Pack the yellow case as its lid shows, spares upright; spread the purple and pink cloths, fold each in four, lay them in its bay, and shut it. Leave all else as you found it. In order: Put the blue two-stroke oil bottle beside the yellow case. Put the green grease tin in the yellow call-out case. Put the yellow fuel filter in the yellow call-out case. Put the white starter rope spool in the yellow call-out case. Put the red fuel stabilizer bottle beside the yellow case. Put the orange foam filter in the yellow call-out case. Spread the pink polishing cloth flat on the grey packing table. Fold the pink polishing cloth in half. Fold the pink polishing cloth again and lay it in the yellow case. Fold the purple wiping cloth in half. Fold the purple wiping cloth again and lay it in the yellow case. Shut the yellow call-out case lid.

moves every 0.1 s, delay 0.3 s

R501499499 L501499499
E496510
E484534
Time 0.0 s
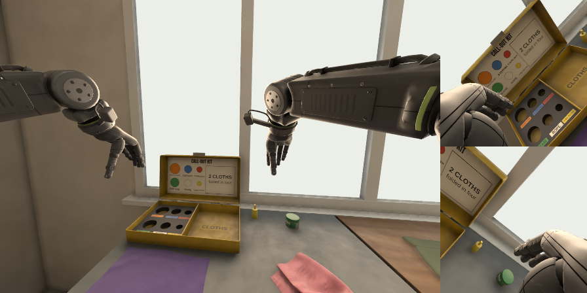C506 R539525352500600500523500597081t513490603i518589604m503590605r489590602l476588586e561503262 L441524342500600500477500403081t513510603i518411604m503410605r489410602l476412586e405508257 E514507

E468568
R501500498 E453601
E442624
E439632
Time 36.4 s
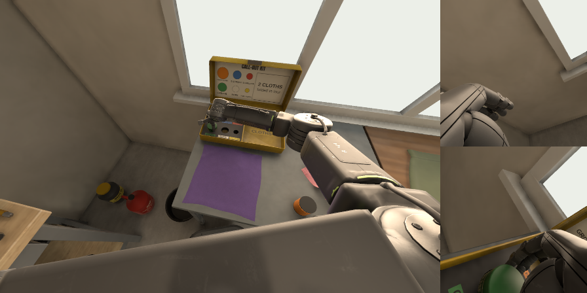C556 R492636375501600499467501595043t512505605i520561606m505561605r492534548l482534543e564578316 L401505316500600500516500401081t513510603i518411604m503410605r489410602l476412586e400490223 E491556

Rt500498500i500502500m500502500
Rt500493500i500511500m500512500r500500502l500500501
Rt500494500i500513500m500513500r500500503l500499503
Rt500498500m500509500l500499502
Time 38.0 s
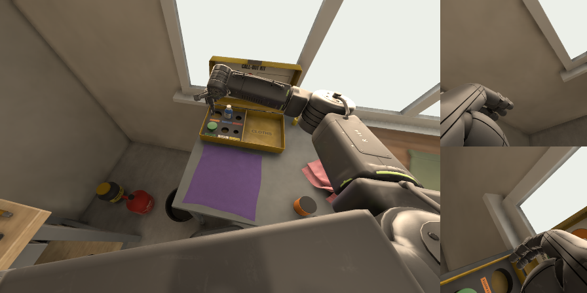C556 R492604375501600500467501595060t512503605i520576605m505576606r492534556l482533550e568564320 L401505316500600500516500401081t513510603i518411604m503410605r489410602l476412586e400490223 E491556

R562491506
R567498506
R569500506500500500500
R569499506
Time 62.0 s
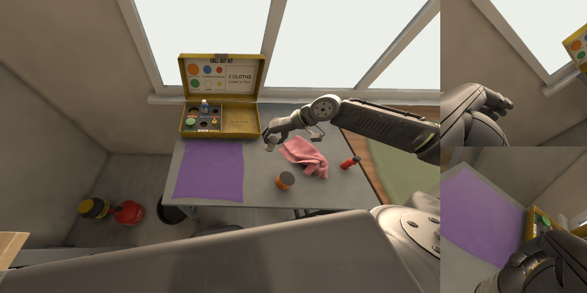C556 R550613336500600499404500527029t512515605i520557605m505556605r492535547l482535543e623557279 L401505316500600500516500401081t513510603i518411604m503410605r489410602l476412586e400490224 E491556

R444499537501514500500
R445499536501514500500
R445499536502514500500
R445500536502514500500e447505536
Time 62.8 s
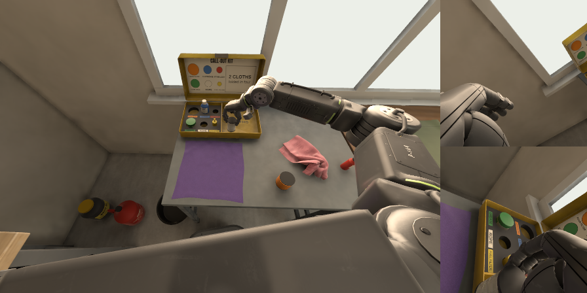C556 R512612361500600499418501557029t512515605i520557605m505556605r492535547l482535543e595565309 L401505316500600500516500401081t513510603i518411604m503410605r489410602l476412586e400490224 E491556

R454511531501512500500
R460519526501511500500
R468526521501509500500
R481529513
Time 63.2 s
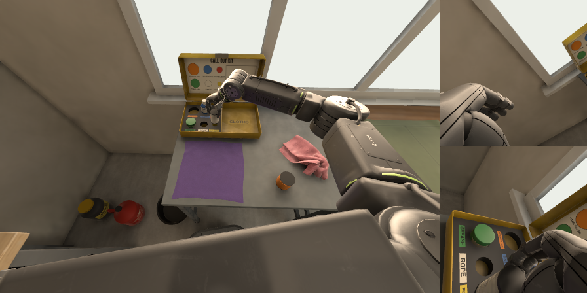C556 R493613373500600499428501570029t512515605i520557605m505556605r492535547l482535543e574566318 L401505316500600500516500401081t513510603i518411604m503410605r489410602l476412586e400490223 E491556

R491527506
R499519502
hold
hold
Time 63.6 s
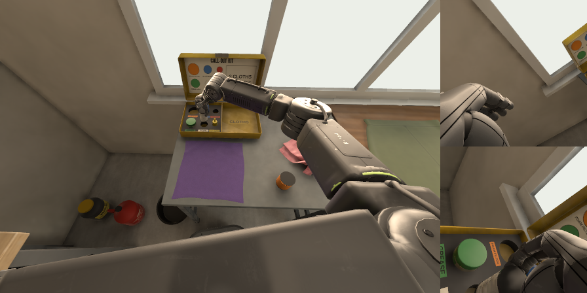C556 R481620381500600499436501577029t512515605i520557605m505556605r492535547l482535543e557569320 L401505316500600500516500401081t513510603i518411604m503410605r489410602l476412586e401490223 E491556

R501500499501500500500
hold
hold
hold
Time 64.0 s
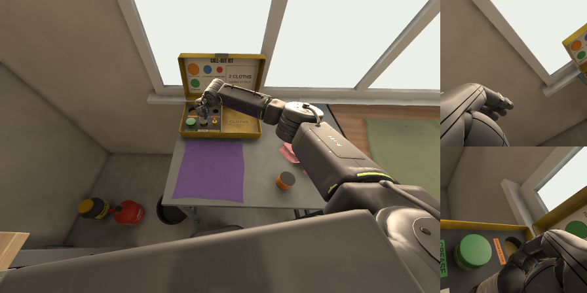C556 R480625382500600499436500577029t512515605i520557605m505556605r492535547l482535543e555571319 L401505316500600500516500401081t513510603i518411604m503410605r489410602l476412586e400490223 E491556

hold
hold
R503499498
hold
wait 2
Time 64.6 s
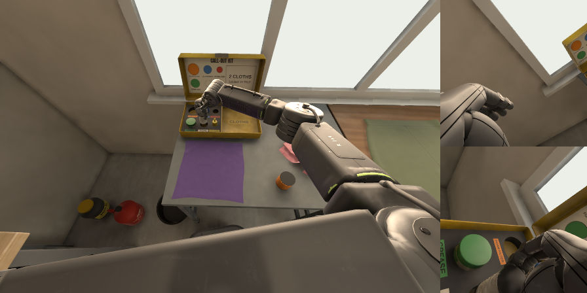C556 R480625382500600500436500577029t512515605i520557605m505556605r492535547l482535543e555572319 L401505316500600500516500401081t513510603i518411604m503410605r489410602l476412586e401490223 E491556

R501499499
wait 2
R501500499
R501502498499500500500t501524494i498487497m501489496r499501499
R501504497
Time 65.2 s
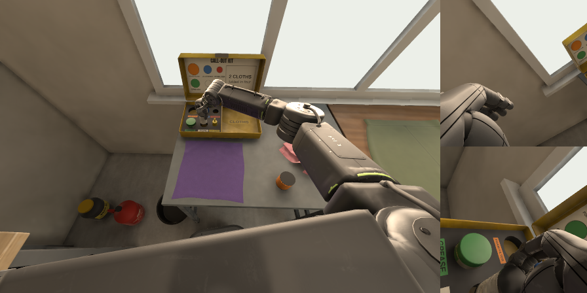C556 R481625381500600500436500577029t512515605i520557605m505556605r492535547l482535543e556572319 L401505316500600500516500401081t513510603i518411604m503410605r489410602l476412586e401490223 E491556

R501506497
R502506498
R502506498
R501506499
R501506499
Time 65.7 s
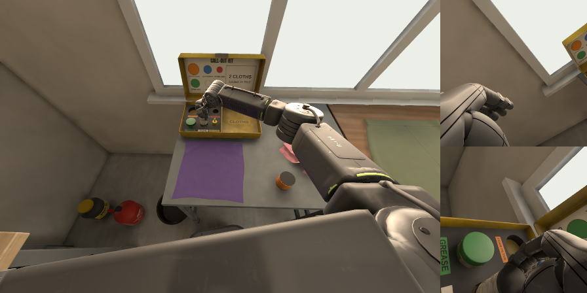C556 R481627381500600499436501577029t511515604i520557606m506556606r491536547l482535543e556572319 L401505316500600500516500401081t513510603i518411604m503410605r489410602l476412586e401490223 E491556

R501506499
R501506499e498500499
R501506499t504524494i498488496
R501506499
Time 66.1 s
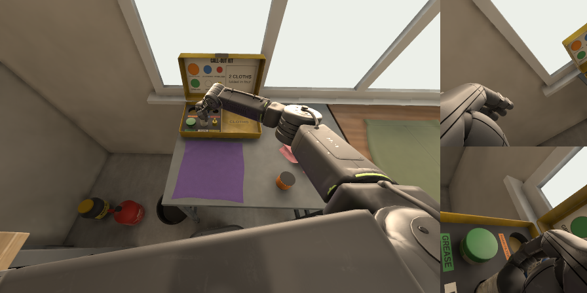C556 R481630381500600499436501577029t511515604i520557606m506557606r491536547l482535543e555574318 L401505316500600500516500401081t513510603i518411604m503410605r489410602l476412586e401490223 E491556

R501506499
R501505499
hold
hold
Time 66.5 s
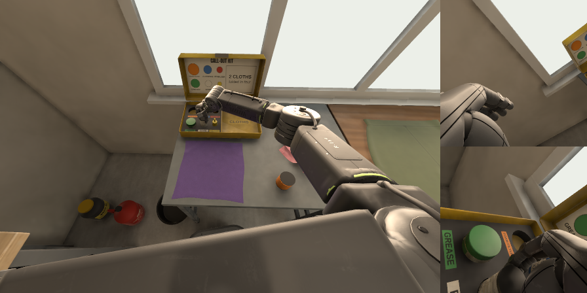C556 R481632381500600499436501577029t512515605i520557606m506556606r491536547l482535543e554574318 L401505316500600500516500401081t513510603i518411604m503410605r489410602l476412586e401490223 E491556

hold
R502498498t503522494i498489496m499490496
R502497498t501510499i499495499m499495499
R502497498t500499500i501500500m500501500
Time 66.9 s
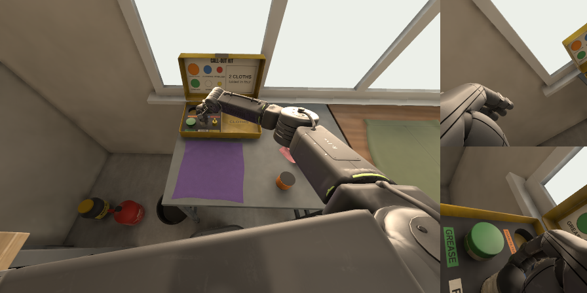C556 R481633381500600499436501577029t512515605i520557606m506556606r491536547l482535543e554575318 L401505316500600500516500401081t513510603i518411604m503410605r489410602l476412586e401490223 E491556

Ri500501500
Rt500499500i500502500m501502500
Rt500499500i500502500m500502500
Rt500497500i500503500m500504500
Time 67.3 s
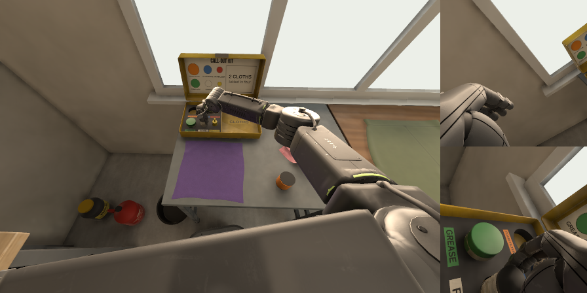C556 R481633381500600499436501577032t512513605i520558606m506557606r491536547l482535543e555574318 L401505316500600500516500401081t513510603i518411604m503410605r489410602l476412586e400490223 E491556

Rt500493500i500510500m500511500r500499503l500500501
Ri500510500m499511500l500498504
Rt500498500m499507499r500498506l500499503
Rr500500504
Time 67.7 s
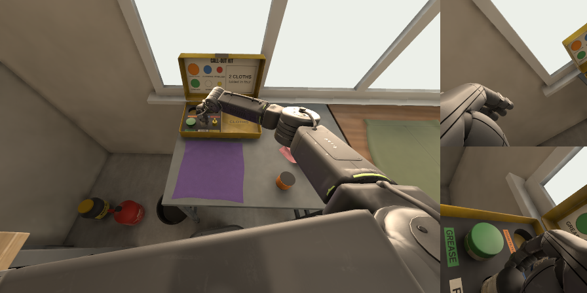C556 R481633381500600499436501577038t512511605i520561606m506561606r491536547l482535543e555574318 L401505316500600500516500401081t513510603i518411604m503410605r489410602l476412586e401490223 E491556

R502492499t501497500i500505500m500505500r500500503l501499503
R503479498m500505500
R511467495500501501500r500500502
R523461491l500500501
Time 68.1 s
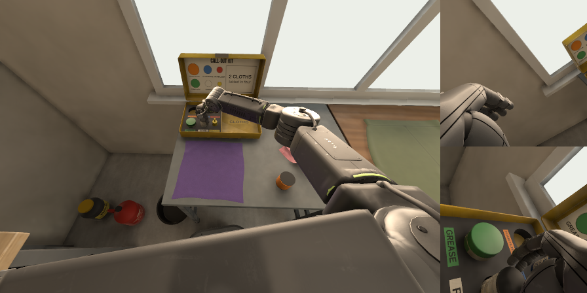C556 R481633381500600499436501577051t512507605i520570606m506571605r491534553l481534546e555574318 L401505316500600500516500401081t513510603i518411604m503410605r489410602l476412586e401490223 E491556

R538465486l500500501
R550473481500501500500r500499501e555487494
R557483478500502500500e560489488
R561491476
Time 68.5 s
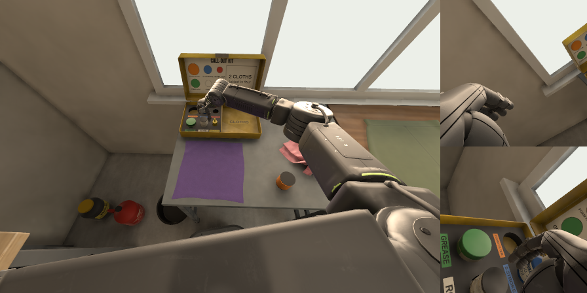C556 R486622379499600499437500578058t513504605i520574606m506575605r491535555l482532549e561571319 L401505316500600500516500401081t513510603i518411604m503410605r489410602l476412586e401490223 E491556

R563496476499502500500
R564499475499502500500
R565500475
R565500475499502499500
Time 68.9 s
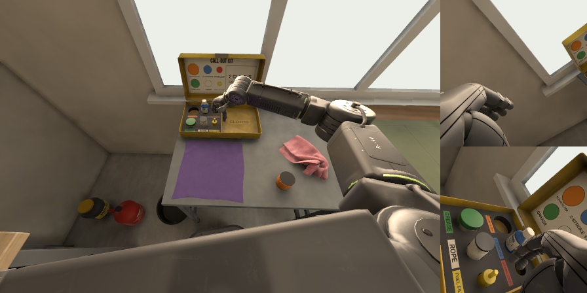C556 R507616371499600500439499579058t513504605i520574606m506575605r491534556l482532550e586567314 L401505316500600500516500401081t513510603i518411604m503410605r489410602l476412586e400490224 E491556

R565500475499502499500
R564500475
R564501475499502500500
R564501475500502500500
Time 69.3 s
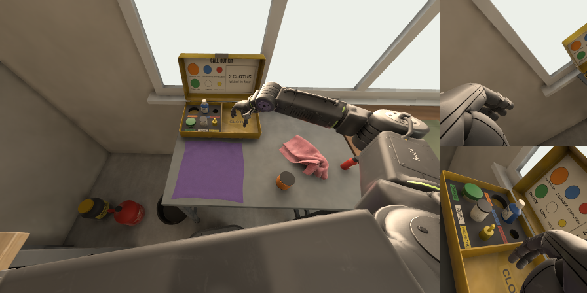C556 R526616365499600500441500580058t513504605i520574606m506575605r491534556l482532550e600566305 L401505316500600500516500401081t513510603i518411604m503410605r489410602l476412586e400490224 E491556

R564501476500502500500
R564500476500502500500
R563500476499502500500
R563499476499502499500
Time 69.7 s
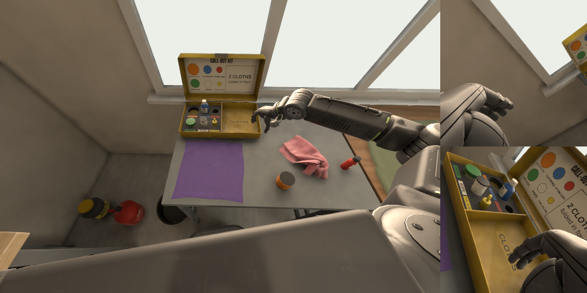C556 R548617357499600500443500582058t513504605i520574606m506575605r491534556l482532550e616562291 L401505316500600500516500401081t513510603i518411604m503410605r489410602l476412586e400490224 E491556

R563500475499502499500
R563500476500502500500
R563500476500502500500
R563499476500502500500
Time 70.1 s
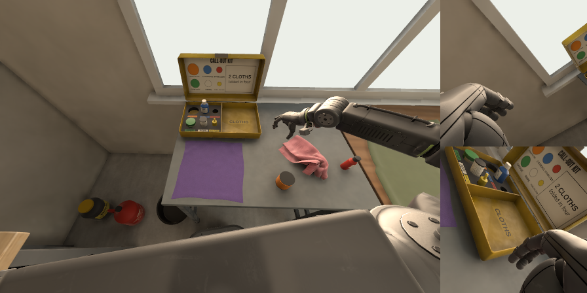C556 R569617349499600500444500583058t513504605i520574606m506575605r491534556l482532550e626555274 L401505316500600500516500401081t513510603i518411604m503410605r489410602l476412586e400490224 E491556

R563499476500502499500e506483464
R563500476500502499500e504486465
R563500476500502500500
R562500475500502500500
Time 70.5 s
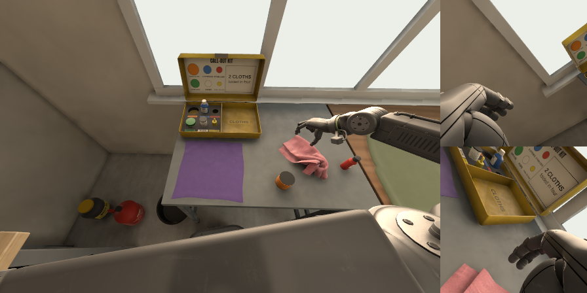C556 R591617341499600500446500584058t513504605i520574606m506575605r491534556l482532550e630547260 L401505316500600500516500401081t513510603i518411604m503410605r489410602l476412586e400490224 E491556

R562500476500502500500
R560500476
R557500478500502500500
R554501479
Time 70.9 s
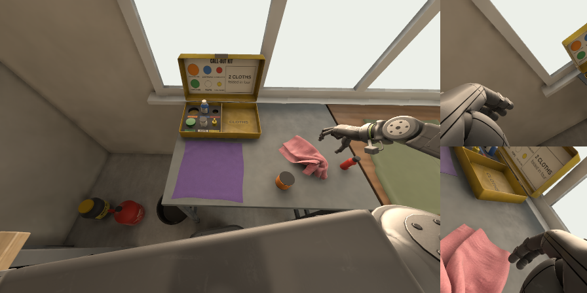C556 R613617333499600500449500586058t513504605i520574606m506575605r491534556l482532550e631543249 L400505316500600500516500401081t513510603i518411604m503410605r489410602l476412586e400490224 E491556

R546503482500502499500
R535505486
R522505490
R511503494
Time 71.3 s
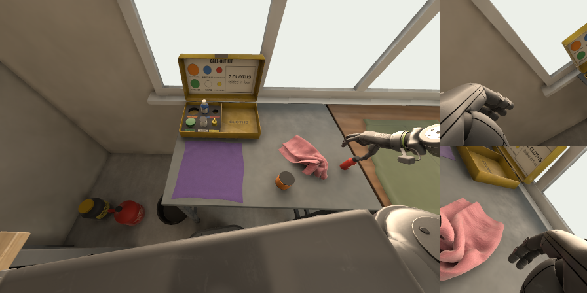C556 R633618326499600500451499587058t513504605i520574606m506575605r491534556l482532550e631543243 L400505317500600500516500401081t513510603i518411604m503410605r489410602l476412586e400490224 E491556

hold
hold
hold
hold
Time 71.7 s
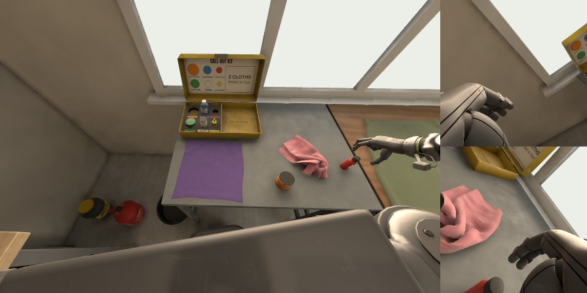C556 R641620323499600500451500587058t513504605i520574606m506575605r491534556l482532550e631544242 L400505317500600500516500401081t513510603i518411604m503410605r489410602l476412586e400490224 E491556

hold
R498499500
hold
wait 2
R498506500t500501500i500499500m500497500
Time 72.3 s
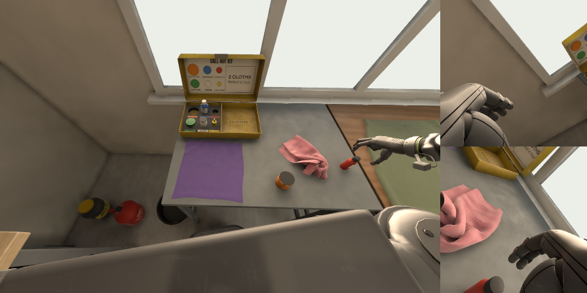C556 R641620324500600500451500587058t513504605i520574606m506575605r491534556l482532550e631544242 L400505317500600500516500401081t513510603i518411604m503410605r489410602l476412586e400490224 E491556

R497513501t500504500i500497500m500495500
R496521501m500495500
R497525501t500504500i500496500m500495500
R498526500t500504500i500496500m500495500
R499524500i500496500m500495500
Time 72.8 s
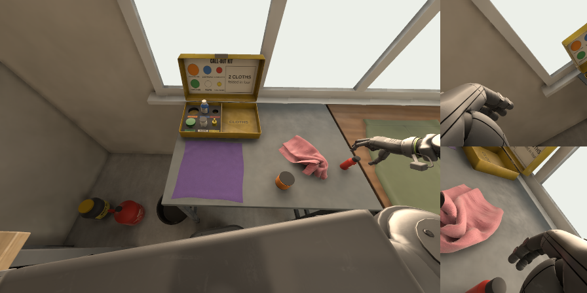C556 R640622324499600500451500587055t513505605i520573606m506573605r491534556l482532550e631545243 L400505317500600500516500401081t513510603i518411604m503410605r489410602l476412586e400490224 E491556

R499519499t499504500i500496500m500495500
R499514499t499504500i500495500m500495500
Rt500504500i500495500m500495500
Rt500504500i500494500m500495500
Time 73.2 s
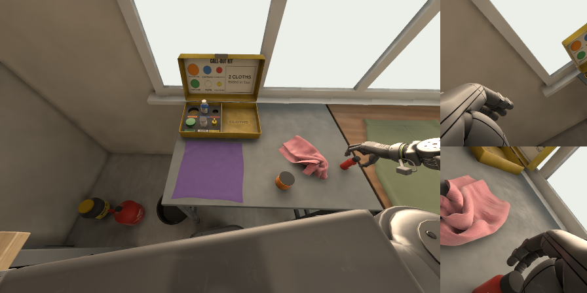C556 R639630324499600500451500587045t513510605i520568606m506566605r491534556l482532550e631547247 L400505317500600500516500401081t513510603i518411604m503410605r489410602l476412586e400490224 E491556

Rt500504500i500494500m500495500
Rt500505500i500494500m500495500
Rt500505500i500493500m500495500
Rt500501500i500493500m500499500
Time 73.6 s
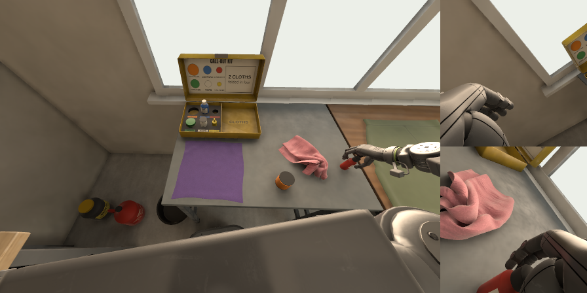C556 R639634324500600500451500587034t513514605i520562606m505560605r491534556l482532550e631548249 L400505317500600500516500401081t513510603i518411604m503410605r489410602l476412586e400490224 E491556

Rt500502499i500498499m500498499
Rt501512497i499496498m500495498r500500499
Rt502521495i499493498m499492497r500500497l501501498
Rt502525493i498489497m499489496
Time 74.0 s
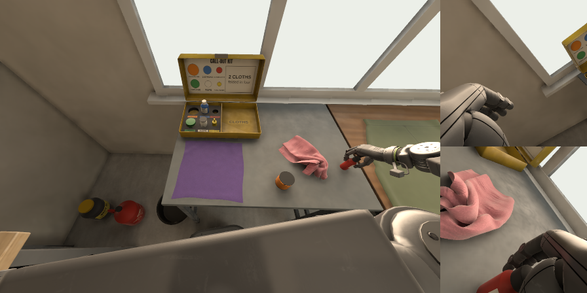C556 R639634324500600500451500587026t513517605i520555606m506556606r491534556l482532550e631548249 L400505317500600500516500401081t513510603i518411604m503410605r489410602l476412586e400490224 E491556

Rt502523493i498488496l501501498
Ri498487496m500488495r500500498l501500498
R499493499r500500498l500500498
R499481499r500500498l500500498
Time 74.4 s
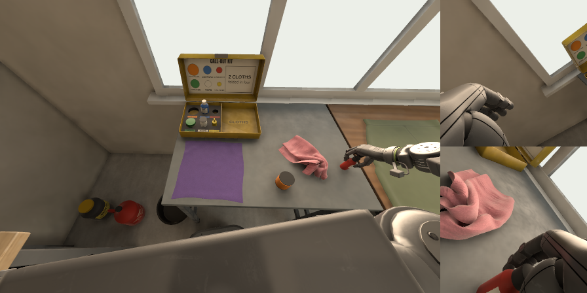C556 R639634324500600500451500587023t513519604i520556606m505555605r491534553l482533548e631548249 L400505317500600500516500401081t513510603i518411604m503410605r489410602l476412586e400490224 E491556

R500466499
R500452499r500500498l500501498
R500445499
R499444499
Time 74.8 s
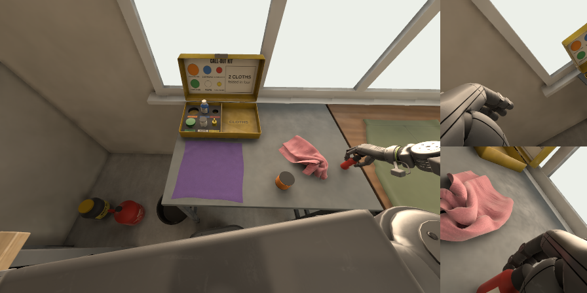C556 R639632324500600500451500587023t513519604i520555606m505555605r492534551l482533546e631547248 L400505317500600500516500401081t513510603i518411604m503410605r489410602l476412586e400490224 E491556

R499451499r500501498l500501499
R499462499
R500475499
R500487499
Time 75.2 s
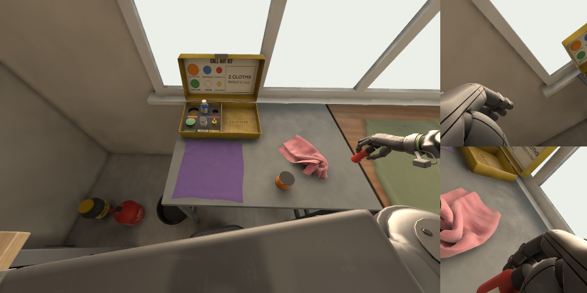C556 R639615325500600500451500587023t513519604i520555606m505555605r492534549l482534544e631543241 L400505317500600500516500401081t513510603i518411604m503410605r489410602l476412586e400490224 E491556

hold
Rt501523493r500501499
hold
hold
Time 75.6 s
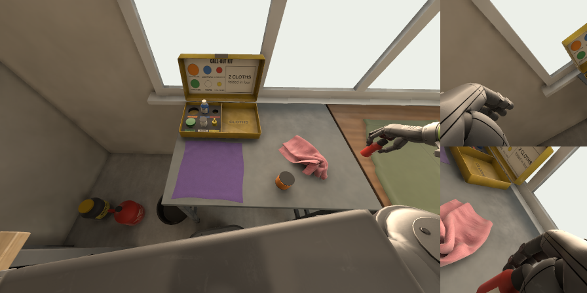C556 R639605324500600500451500587023t513519604i520555606m505555605r492535548l482535543e631540238 L400505317500600500516500401081t513510603i518411604m503410605r489410602l476412586e400490224 E491556

B501504500
B503516500
B506530501
B508537501
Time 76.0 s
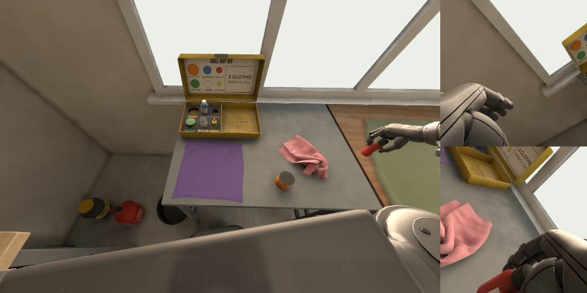C556 R639605324500600500451500587023t512519604i520555606m505555605r492535547l482535543e631540238 L400505317500600500516500401081t513510603i518411604m503410605r489410602l476412586e400490224 E491556

B507533501
B504520501
hold
hold
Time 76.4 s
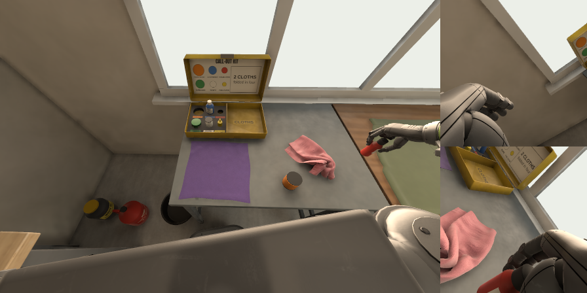C556 R638605325499600500451500587023t512519604i520555606m505555605r492535547l482535543e629540238 L399505316500600500516500401081t513510603i518411604m503410605r489410602l476412586e398490224 E491556

hold
hold
hold
hold
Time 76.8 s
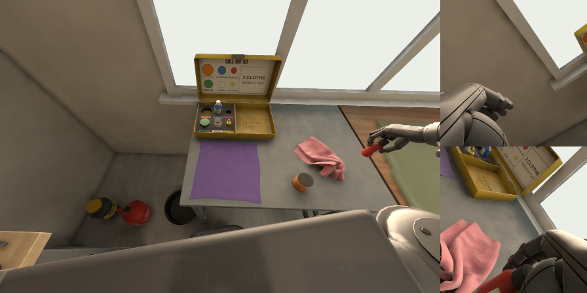C556 R640605324500600500451500587023t512519604i520555606m505555605r492535547l482535543e632541238 L401505316500600500516500401081t513510603i518411604m503410605r489410602l476412586e401490224 E492556

hold
hold
hold
hold
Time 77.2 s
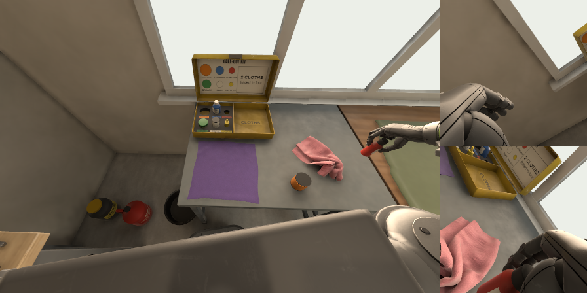C556 R639604324500600500451500587023t512519604i520555606m505555605r492535547l482535543e631540238 L400506316500600500516500401081t513510603i518411604m503410605r489410602l476412586e400490224 E491556

hold
hold
R487499506500501500500
R475501515500502500500
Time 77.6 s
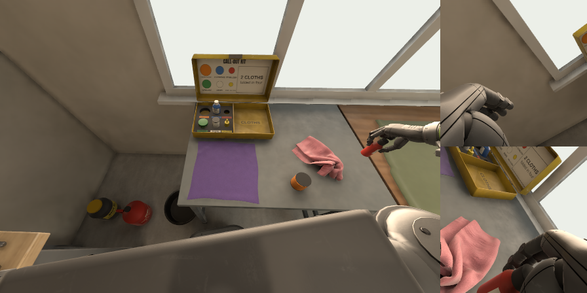C556 R639605325499600500451500587023t512519604i520555606m505555605r492535547l482535543e630540238 L400505317500600500516500401081t513510603i518411604m503410605r489410602l476412586e399490224 E491556

R459502525500503500500
R450502531500504500500
R444502534501504500500
R442502535501504500500
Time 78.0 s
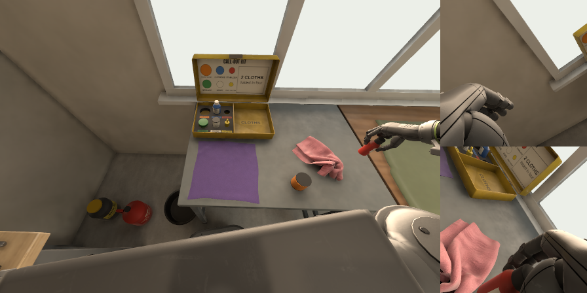C556 R636605327499600500452500588023t512519604i520555606m505555605r492535547l482535543e631540240 L400505317500600500516500401081t513510603i518411604m503410605r489410602l476412586e400490224 E491556

R441502535501504500500t503523493r500501500
R441502535500505500500
R442502535501505500500
R442502535501505501500
